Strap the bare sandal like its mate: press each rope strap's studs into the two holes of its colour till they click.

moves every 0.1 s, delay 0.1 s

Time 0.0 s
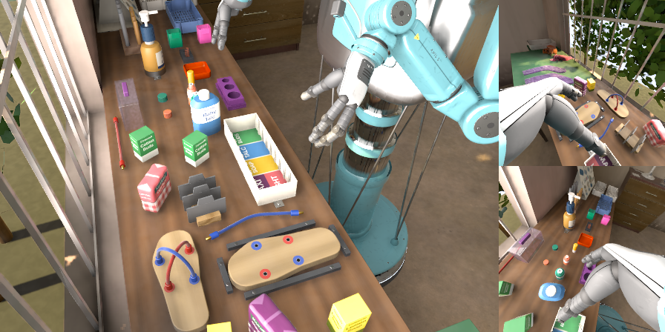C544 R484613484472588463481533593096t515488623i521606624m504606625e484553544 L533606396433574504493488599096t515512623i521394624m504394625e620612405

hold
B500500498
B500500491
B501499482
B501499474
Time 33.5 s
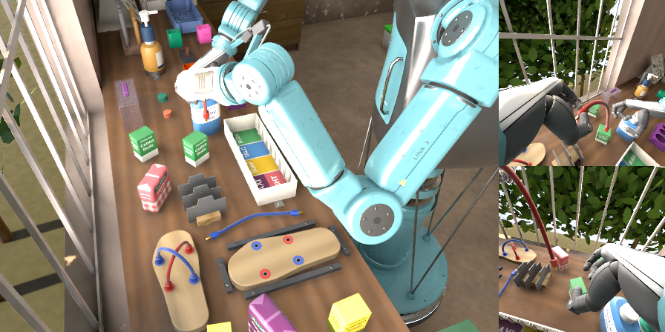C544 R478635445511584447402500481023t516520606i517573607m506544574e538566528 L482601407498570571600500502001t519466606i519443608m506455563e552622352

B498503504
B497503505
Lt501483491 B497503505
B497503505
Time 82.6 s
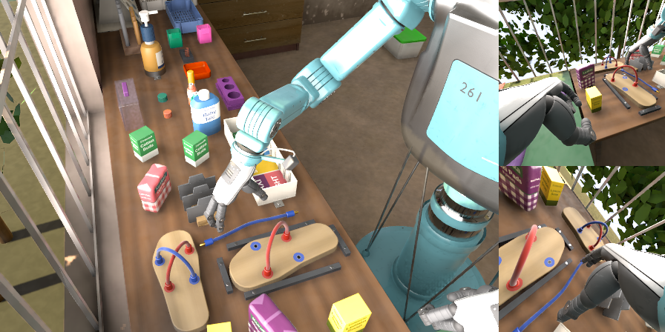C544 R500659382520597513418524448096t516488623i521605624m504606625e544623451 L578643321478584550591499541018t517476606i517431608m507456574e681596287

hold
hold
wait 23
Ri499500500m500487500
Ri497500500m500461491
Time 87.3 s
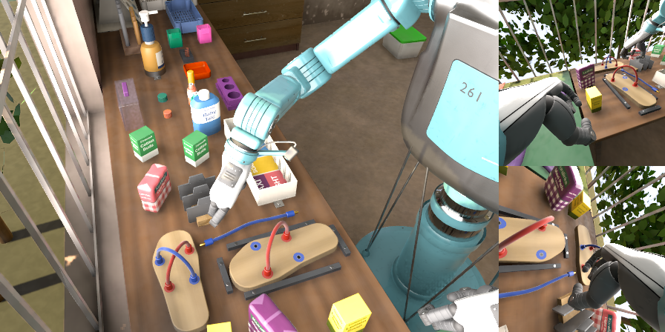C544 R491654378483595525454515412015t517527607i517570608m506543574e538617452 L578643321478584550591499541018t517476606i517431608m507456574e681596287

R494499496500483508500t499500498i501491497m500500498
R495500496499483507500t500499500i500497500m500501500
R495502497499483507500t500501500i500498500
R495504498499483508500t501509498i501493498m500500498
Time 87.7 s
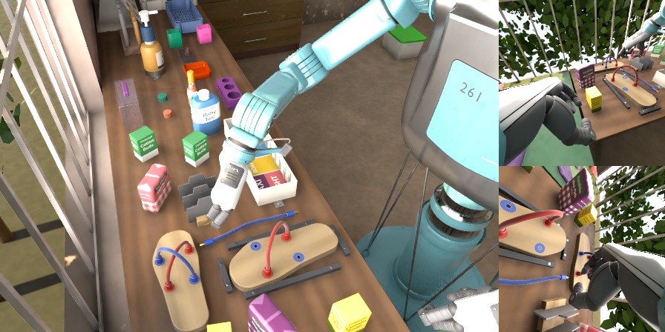C544 R488653376467593518476511404012t517527606i518564607m506544574e536615455 L578643321478584550591499541018t517476606i517431608m507456574e681596287

R496505498499483508500t500501500i500499500m500500501
R496504498498483508500i499503501m500500501
R495504497497483508500i499505502
R495504498497483507500
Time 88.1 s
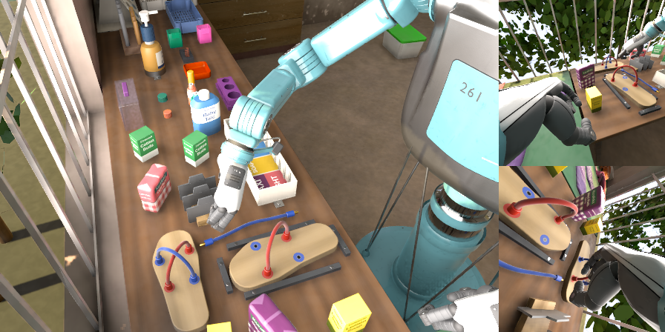C544 R485655374453588506500507400010t517529606i518564607m506544574e536614459 L578643321478584550591499541018t517476606i517431608m507456574e681596287

R496504498497483507500
R495504498496483507500
R495505497496483507500
R496508498496485506500
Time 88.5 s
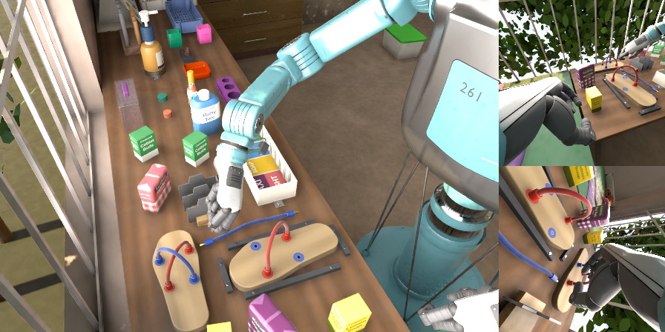C544 R483657373444582489525503403011t517528606i517565608m506544574e535613463 L578643321478584550591499541018t517476606i517431608m507456574e681596287

R497510498496486505500
R498515500497488505500
R498518500497490504500
R500519500497492503500
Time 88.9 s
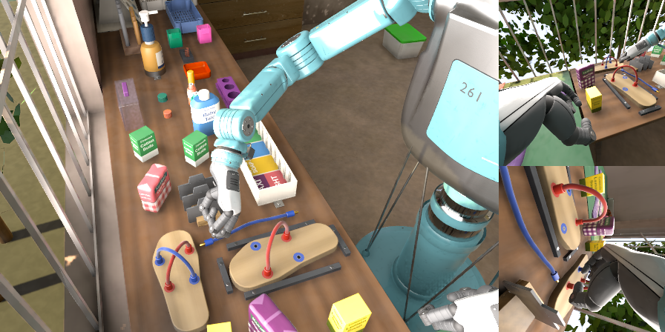C544 R482662372442577474543501410011t517528606i517565608m506544574e535612464 L578643321478584550591499541018t517476606i517431608m507456574e681596287

R500517500498494502500
R501513500499496502500
R500508500499497501500
R500504500
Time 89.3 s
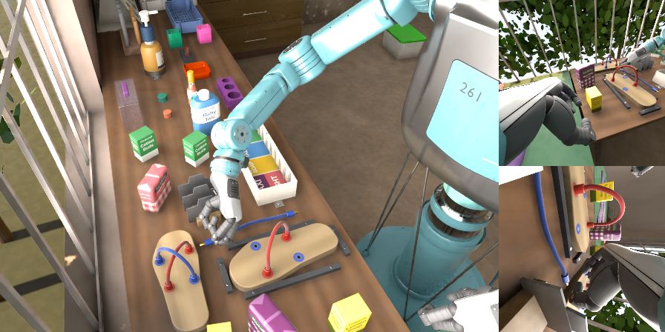C544 R482668371442574467550500413011t517528606i517565608m506544574e536614463 L578643321478584550591499541018t517476606i517431608m507456574e681596287

hold
hold
hold
R499507500
R498513499
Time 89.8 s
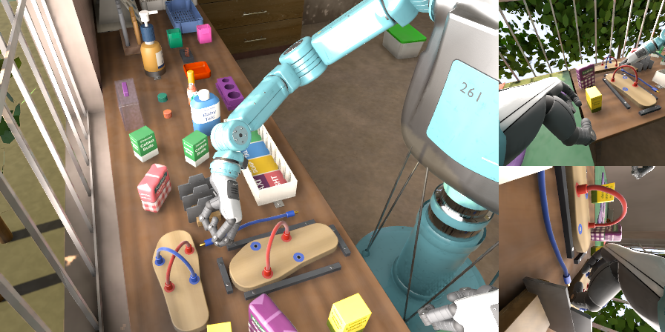C544 R482669371442574466551500414011t517528606i517565608m506544574e537615462 L578643321478584550591499541018t517476606i517431608m507456574e681596287

R498515499
R498513499
R499510500501500501500
R499507500
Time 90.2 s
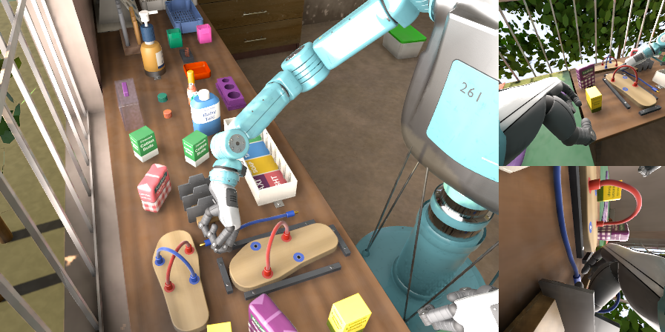C544 R481675371443574466551500414011t517528606i517565608m506544574e538617459 L578643321478584550591499541018t517476606i517431608m507456574e681596287

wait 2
R500500500
hold
Rt500502500i500497500
R500499500t500505500i500495500
R500498500499500500500
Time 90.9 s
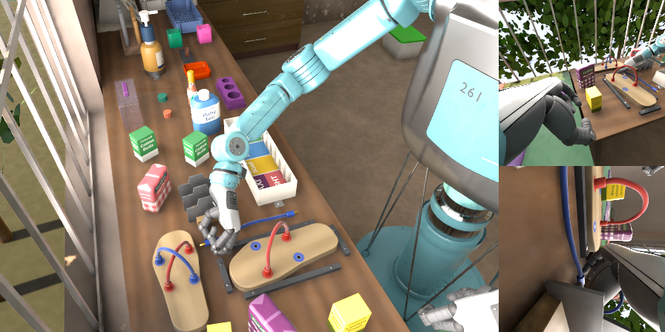C544 R481676371442574467551501414011t517528606i517565608m506544574e538617458 L578643321478584550591499541018t517476606i517431608m507456574e681596287

Ri500495500
Ri500495500
Rt500502500i500495500
Rt500499500i500499500
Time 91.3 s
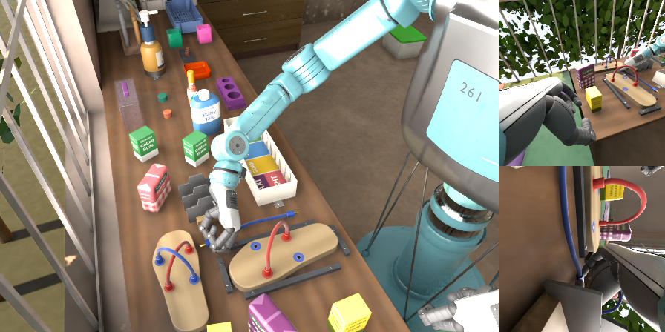C544 R481676371442574466551500414003t517533606i518559608m506544574e539617458 L578643321478584550591499541018t517476606i517431608m507456574e681596287

Rt501505497i501494496m500500498
Rt502512493i503488492m500500497
R500498500t503517490i504484489m500500497
R500496501m500500497
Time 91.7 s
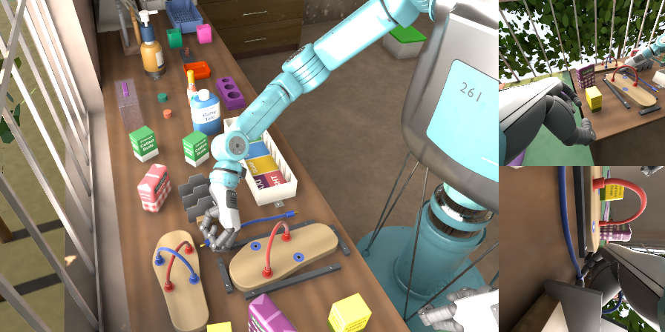C544 R481676371442574466550500414002t517533606i520558608m506544573e538617458 L578643321478584550591499541018t517476606i517431608m507456574e681596287

R500489501t502518490i500482488m500500497
R501482501t502516491i503484491m500500497e493491510
R502480501m500500497
R502482501m500500497
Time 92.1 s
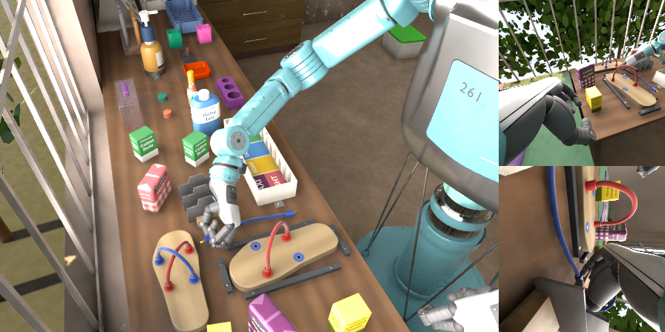C544 R481671371442574466550500414002t518533607i518557608m507544569e537615461 L578643321478584550591499541018t517476606i517431608m507456574e681596287

R501489500t502517490m500500497
R500496500
Rt502518489i503484489m500500497
hold
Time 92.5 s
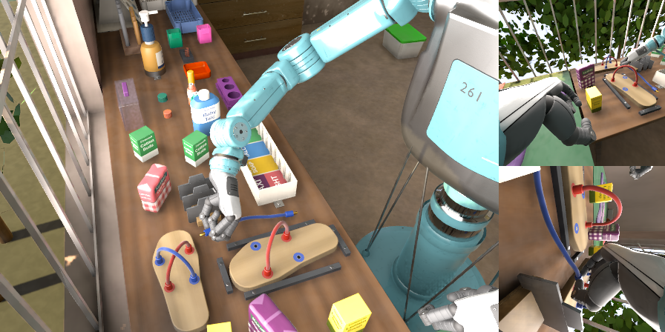C544 R481666371442574466550500414002t518534607i518557608m507544565e536613463 L578643321478584550591499541018t517476606i517431608m507456574e681596287

Ri504483489m500501498
R500501500t503519488i503483488
R500508499500500499500
R499517499
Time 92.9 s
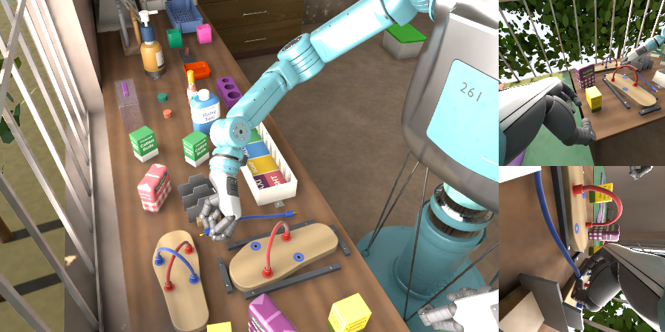C544 R481666371442574466551500414002t518534607i518557608m507545563e536613463 L578643321478584550591499541018t517476606i517431608m507456574e681596287

R498519499
R499517499
R499512499
R500507499
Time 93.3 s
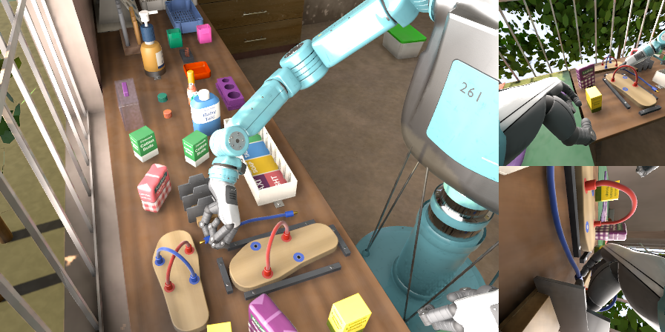C544 R481673371443574466551499414002t518534607i518557608m507545563e537616459 L578643321478584550591499541018t517476606i517431608m507456574e681596287

hold
R500501500
hold
hold
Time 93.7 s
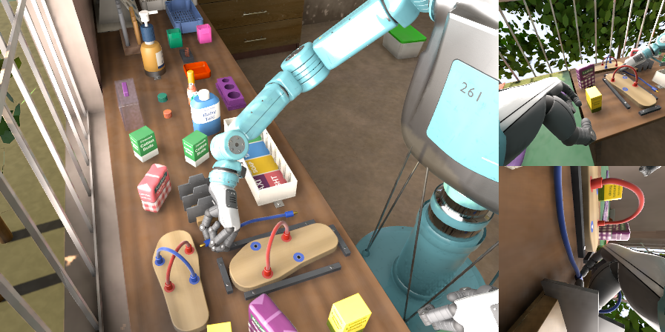C544 R481675371443574466551499414002t518534607i518557608m507545563e538616458 L578643321478584550591499541018t517476606i517431608m507456574e681596287

R500501500t502517490i503485490
R500502500t501507496i501493496
R500503500t500499500i499500500
Ri499501500
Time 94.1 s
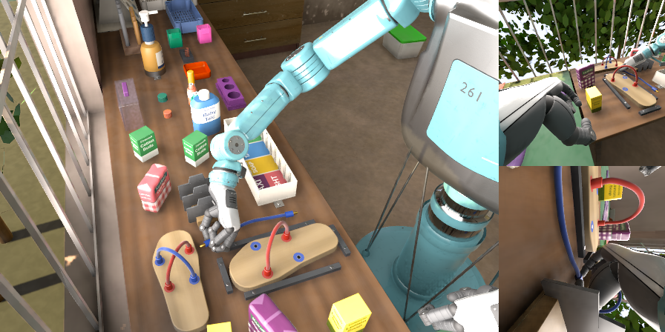C544 R481675371443574466550499414002t518534607i519557608m507545563e538616458 L578643321478584550591499541018t517476606i517431608m507456574e681596287

R500504501t500498500i500502500
R500504500t501497501i500503500
Rt500495501i499505499m500500501
Rt500494500i499507500m500499505
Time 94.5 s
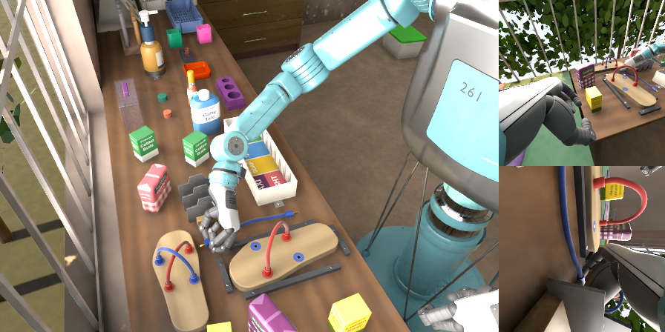C544 R480676371443574466550499414005t517532607i518559608m507545563e538617458 L578643321478584550591499541018t517476606i517431608m507456574e681596287

Rm500498507
Ri500502500m500498508
R500501501t501502500i501497500m500500507
Rt501504500i501495500
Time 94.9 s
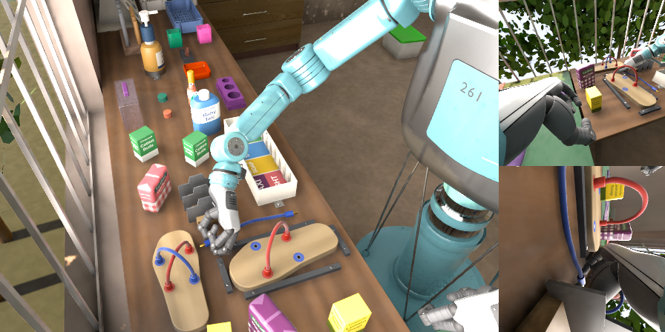C544 R481676371443574466551499414012t517527606i517565608m507543570e538617457 L578643321478584550591499541018t517476606i517431608m507456574e681596287

R499501501t501505500
R499501501t500504500i500495500
Rt500503500i500495500
Rt500503500i500495500
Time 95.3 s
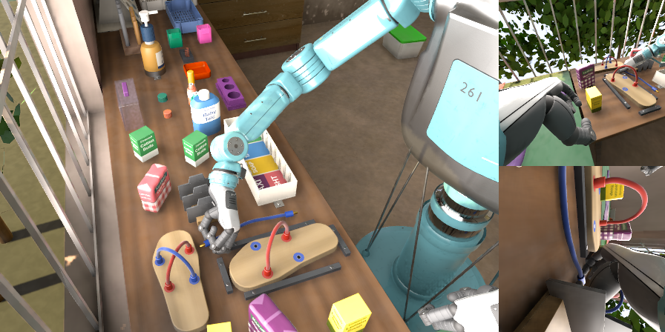C544 R480676371443574466551499414006t517531606i518560608m507544574e538617458 L578643321478584550591499541018t517476606i517431608m507456574e681596287

Rt500499500i500499500
Rt501505497i501494497m500500499
Rt502513493i503488492m500500497
Rt502518490i503484489
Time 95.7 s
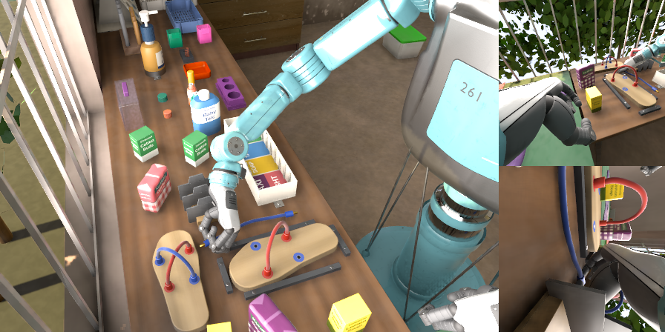C544 R481676371443574466551499414004t517532606i518558608m507544574e538617458 L578643321478584550591499541018t517476606i517431608m507456574e681596287

Rt502516491i502484489m500500497
Rt503517491i500482489m500500497
Rm500500497
Rm500500497
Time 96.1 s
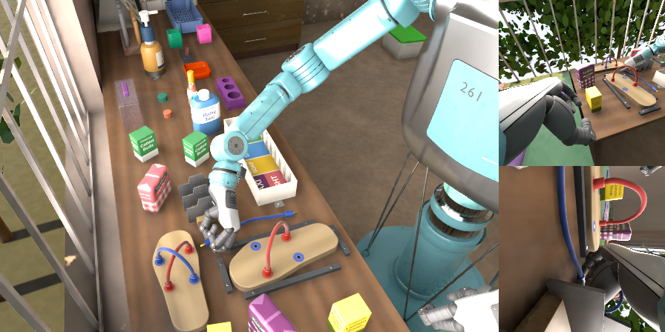C544 R481676371443575466550499414002t518534606i519558608m507544570e538617458 L578643321478584550591499541018t517476606i517431608m507456574e681596287

Rm500500497
R500499500
R500495500t502518489i504482488m500500497
R501488500t502517490m500500497
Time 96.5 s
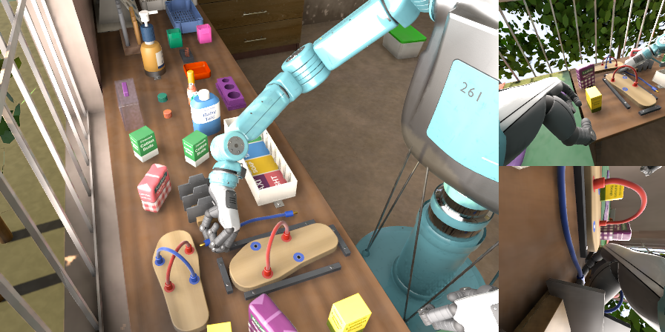C544 R481676371443575466550500414002t518533607i518558608m507544566e538617458 L578643321478584550591499541018t517476606i517431608m507456574e681596287

R502481500t501513492i503487491
R502479501t500509495i502490495m500501498
R501480501t500508495i502491495
R500487501m500501499
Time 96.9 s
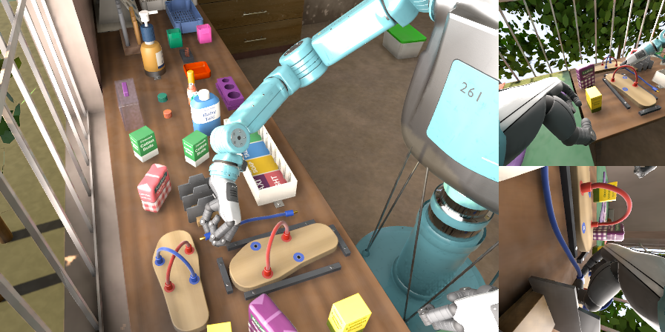C544 R481669371443574466551500414003t518533607i518557608m507544563e537614462 L578643321478584550591499541018t517476606i517431608m507456574e681596287

hold
hold
R500500500
hold
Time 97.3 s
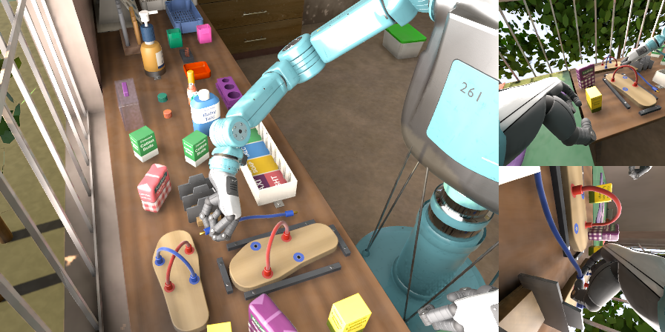C544 R481666372443574466551500414003t518533607i519557608m507545562e536613463 L578643321478584550591499541018t517476606i517431608m507456574e681596287

hold
R501498501501500499500 L499500501t500501500i500499500
R503496502501501498500 Lt499504500i499496500
R507492504501503497500 L498500502
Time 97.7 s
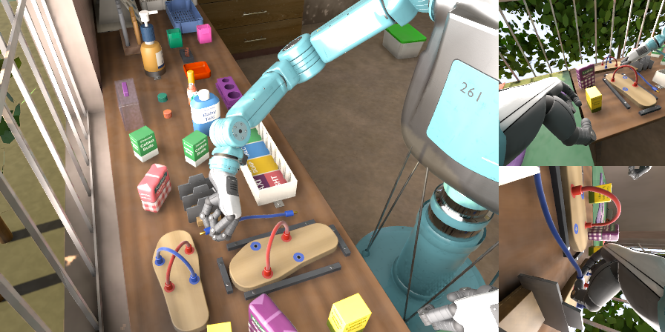C544 R482666372443575466550500414003t518533607i519557608m507545562e536613463 L578643321478584550591499541018t517476606i517430608m507456574e681596287

R510488506501505496500 L497501503
R513483509502507495500 L496501503
R517480511502508493500 L496501504
R520476513503510491500t500509495i501490494 L495501505
